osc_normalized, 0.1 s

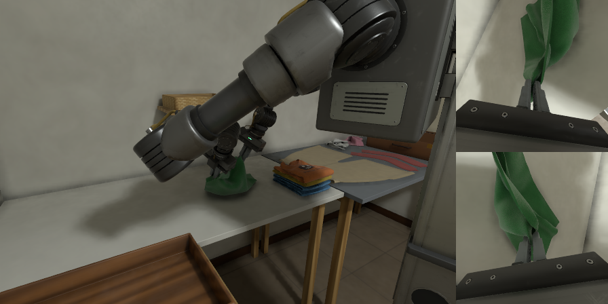R 557 -84 904, 38 22 -90, 91 9 41, 6. L 522 109 903, 52 -21 -83, -85 -16 -50, 6. Base. Camera -75 661 1234, 66 -69 -29, -72 -69 0

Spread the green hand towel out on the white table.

[-0.001, -0.003, 0.001, 0.000, 0.000, 0.000, 0.91, 0.000, 0.000, 0.000, 0.000, 0.000, 0.000, 0.86, 0.000, 0.000, 0.000]
